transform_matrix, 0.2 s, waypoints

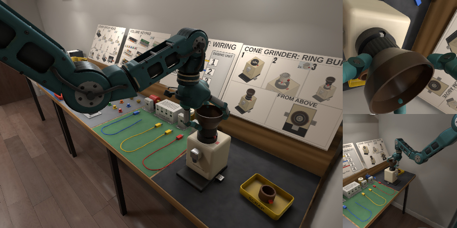R 618 -121 1038, 58 -14 -80, 78 -18 59, 80, tips 0 -49 152, 42 24 152, -42 24 152. Base. Camera 167 -449 1355, 57 65 -49, 75 -67 -1
matrix: 0.230 0.784 0.577 0.618 0.973 -0.182 -0.141 -0.121 -0.005 0.594 -0.805 1.038; gripper: 0.080; thumb: 0.000 -0.049 0.152; index: 0.042 0.024 0.152; middle: -0.042 0.024 0.152
base: 0.000 0.000 0.000

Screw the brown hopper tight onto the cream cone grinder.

matrix: 0.608 0.634 0.478 0.620 0.794 -0.490 -0.360 -0.123 0.006 0.598 -0.801 1.036; gripper: 0.065; thumb: 0.000 -0.030 0.149; index: 0.009 0.009 0.142; middle: -0.010 0.008 0.142
